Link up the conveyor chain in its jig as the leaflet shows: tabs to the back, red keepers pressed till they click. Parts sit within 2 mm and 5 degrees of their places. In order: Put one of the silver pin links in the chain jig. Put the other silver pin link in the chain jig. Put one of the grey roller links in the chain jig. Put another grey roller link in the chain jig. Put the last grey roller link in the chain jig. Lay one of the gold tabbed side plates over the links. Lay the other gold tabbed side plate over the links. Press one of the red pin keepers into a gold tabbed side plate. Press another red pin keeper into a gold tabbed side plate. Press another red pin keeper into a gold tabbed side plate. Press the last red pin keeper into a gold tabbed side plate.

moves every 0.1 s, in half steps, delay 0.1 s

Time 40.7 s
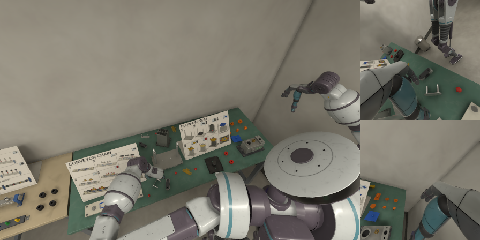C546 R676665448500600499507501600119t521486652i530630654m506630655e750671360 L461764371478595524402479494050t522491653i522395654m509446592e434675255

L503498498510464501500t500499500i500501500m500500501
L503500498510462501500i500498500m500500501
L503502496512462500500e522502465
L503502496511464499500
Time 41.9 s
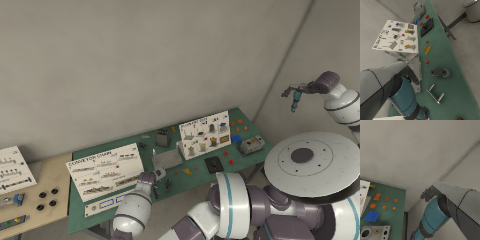C546 R676665448500600499507501600119t521486652i530630654m506630655e750671360 L462765369463591518439491421047t522488653i522396654m509446593e448685232

L503506498510470494500e523528476
L503508498509476495500e514512485
L503510501505484497500e504504495
L500510500503490498500e502502499
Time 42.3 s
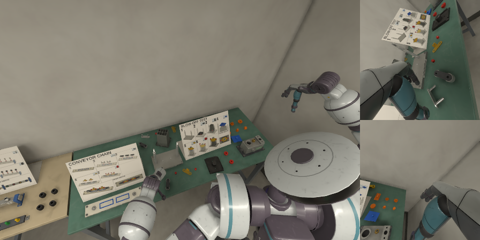C546 R676665448500600499507501600119t521486652i530630654m506630655e750671360 L463767369464592517455499411047t522488653i522396654m509446593e451689229

Le502502499
hold
hold
L502500499
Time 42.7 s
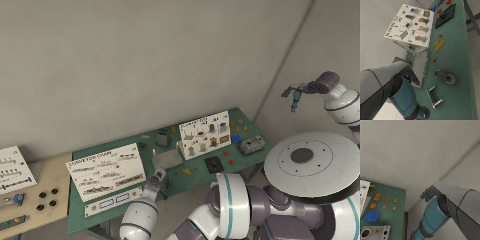C546 R676665448500600499507501600119t521486652i530630654m506630655e750671361 L463768369464592517458500409047t522488653i522396654m509446593e451689229

hold
hold
hold
L506522499500498500500e493498508
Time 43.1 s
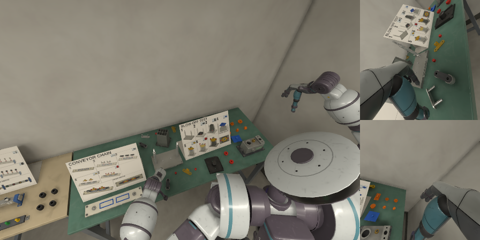C546 R676665448500600499507501600119t521486652i530630654m506630655e750671361 L463768368464592517458500409047t522488653i522396654m509446593e452689229

L511544496e489496513
L507554496e485492518
L500546500e482490521
L495540503e487500517
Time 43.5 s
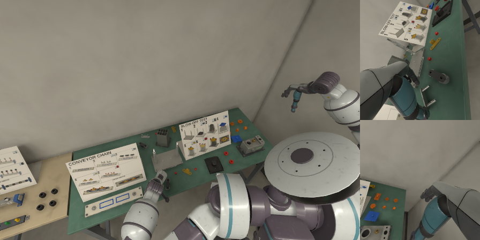C546 R676665448500600499507501600119t521486652i530630654m506630655e750671361 L464777368463592516459500409047t522488653i522396654m509446593e449688232

L495538503e492512511
L496530500e498516505
L500514500e500510504
L499506498e502504499
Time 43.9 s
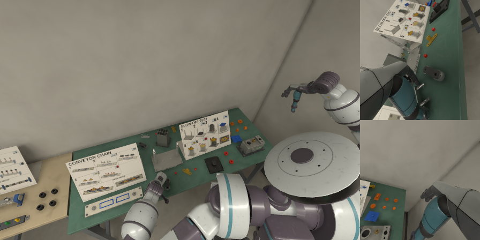C546 R676665448500600499507501600119t521486652i530630654m506630655e750671360 L463782368463592516459500409048t521489653i522396654m509446593e448690234

Lt500499500e501502502
Lt500497500i500502500
L498506501500500500500t501494500i500506500
Lt501491500i500510500
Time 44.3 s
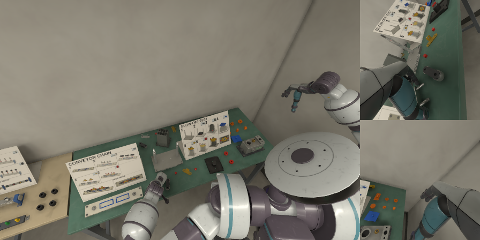C546 R676665448500600499507501600119t521486652i530630654m506630655e750671360 L464782368463592517459500409047t520488653i521396654m509446593e448691233

Lt501487500i501512500
L497504499t502497500i501503500m500500499
Lt502494500i501506500m500500497
Lt502491499i501510499m500501496
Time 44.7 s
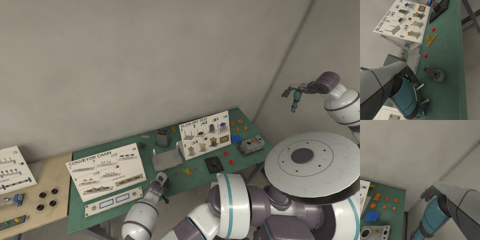C546 R676665448500600499507501600119t521486652i530630654m506630655e750671360 L464782369463591517459500409036t520480653i521403654m509446592e448691233

Lm500500496
Lt502491499i501510499m500500496
Lm500500496
Lm500500496
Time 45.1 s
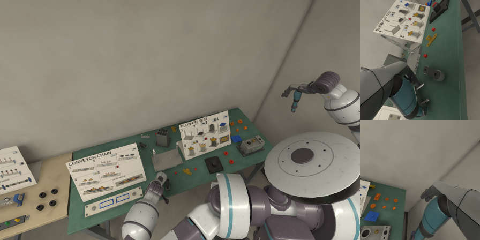C546 R676665448500600499507501600119t521486652i530630654m506630655e750671360 L464782368463591517459500409033t520478653i521405654m509446587e448691233

Li501510499m500500496
hold
Lm500500496
L497500499499498498500
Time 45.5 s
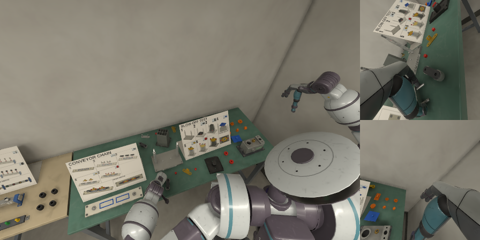C546 R676665448500600499507501600119t521486652i530630654m506630655e750671360 L464782369463591517459500409033t520478653i521405654m509446583e448691233

L499492498500496496500
L499484498500494488500t501491499m500499498
L497478499503492480500
L496478500501488474500
